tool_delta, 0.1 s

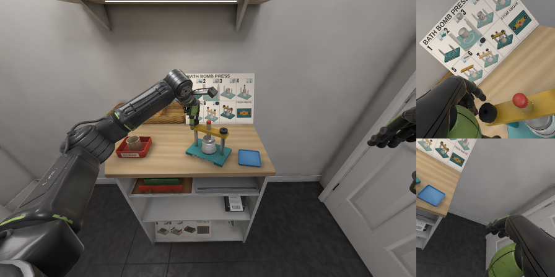R 333 194 192, 0 100 0, 30 0 95, 96, tips 15 -12 123, 21 106 124, 4 106 125, -13 107 122, -28 104 102. L -58 335 570, -1 100 2, -16 2 -99, 43, tips 15 -7 124, 15 -86 125, 6 -44 74, -10 -40 66, -22 -40 58. Camera 497, 0 60 80, 100 0 0

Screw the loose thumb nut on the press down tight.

R501499500 L507520499499502500500t500500500i500500500m500500500r500500500l501500501
